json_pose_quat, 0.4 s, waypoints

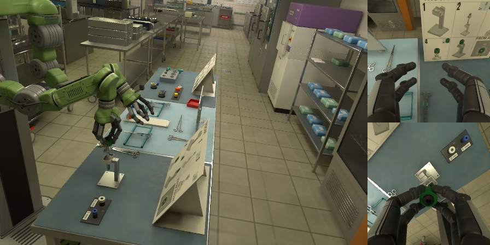R 593 24 204, 0 0 -100, -32 -95 0, 12, tips 19 -14 146, 18 15 146, -18 12 145, -18 -13 146. L 627 251 230, 67 17 -72, 25 -97 -1, 52, tips 18 34 146, 18 -34 147, -18 -33 147, -18 34 147. Base. Camera 1236 -706 792, -36 82 -45, 89 45 10
{"right": {"position": [0.593, 0.024, 0.204], "rotation": [0.001, 0.987, -0.162, 0.001], "gripper": 0.012, "thumb": [0.019, -0.014, 0.146], "index": [0.018, 0.015, 0.146], "middle": [-0.018, 0.012, 0.145], "ring": [-0.018, -0.013, 0.146]}, "left": {"position": [0.627, 0.251, 0.230], "rotation": [0.048, -0.922, -0.114, -0.368], "gripper": 0.052, "thumb": [0.018, 0.034, 0.146], "index": [0.018, -0.034, 0.147], "middle": [-0.018, -0.033, 0.147], "ring": [-0.018, 0.034, 0.147]}, "base": [0.000, 0.000, 0.000]}

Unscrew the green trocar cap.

{"right": {"position": [0.593, 0.024, 0.197], "rotation": [0.001, 0.987, -0.163, 0.000], "gripper": 0.000, "thumb": [0.017, -0.003, 0.141], "index": [0.020, -0.001, 0.139], "middle": [-0.016, 0.001, 0.141], "ring": [-0.016, -0.001, 0.141]}, "left": {"thumb": [0.018, 0.033, 0.146], "middle": [-0.018, -0.034, 0.147]}}
